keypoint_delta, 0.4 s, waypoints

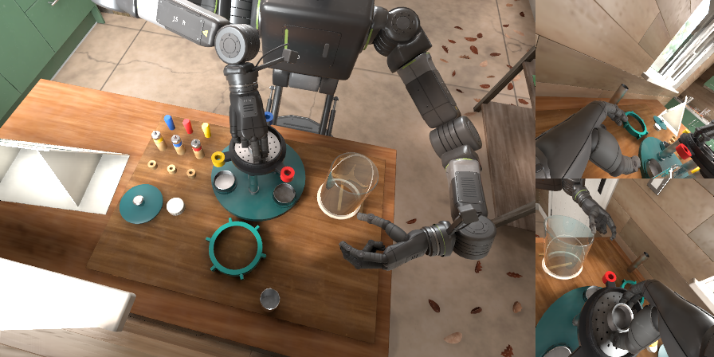R -18 571 377, 0 100 0, 19 0 -98, 45, tips 16 14 125, 24 74 126, 6 74 126, -10 43 56, -22 42 51. L 196 601 175, -78 31 54, 57 -1 82, 64, tips 15 -9 124, 23 -88 126, 6 -88 125, -10 -40 66, -22 -39 60. Base. Camera 755, 1 89 45, 100 -1 0

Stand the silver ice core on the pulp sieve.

R476458508498499518502500484t500494500i499511500m500512500r500498507l501497505 L425447486467578403540576396t500494500i500505500m500507500r500500499l500500499
